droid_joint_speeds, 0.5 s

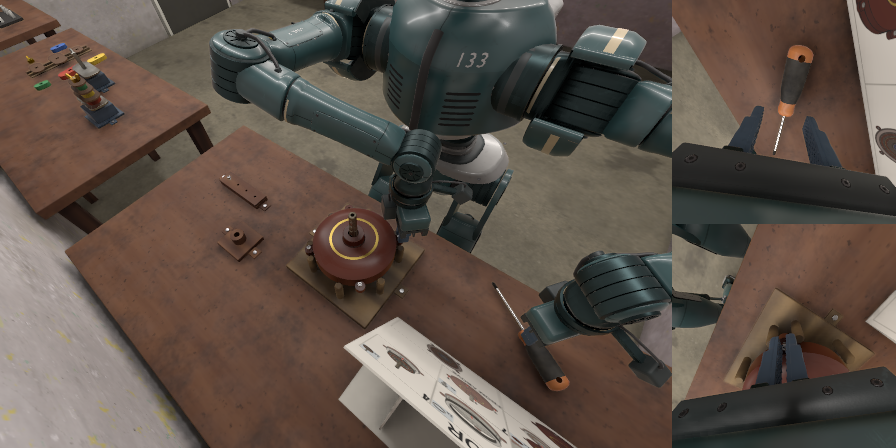R joints 104 -1 -103 110 -82 73 -28, 286 74 89, 1 0 -100, 71 71 0, 7. L joints 120 86 -127 129 -92 89 97, 300 362 76, -10 6 -99, 81 -58 -12, 50. Torso joints 379. Base. Camera 604 220 623, -39 -41 -82, -64 77 -8

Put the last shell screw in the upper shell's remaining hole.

[0.02, 0.01, 0.02, 0.00, 0.02, 0.02, 0.00, 0.82, 0.00, 0.00, 0.00, 0.00, 0.00, 0.00, 0.00, 0.54, 0.000, 0.000, 0.000, 0.000]
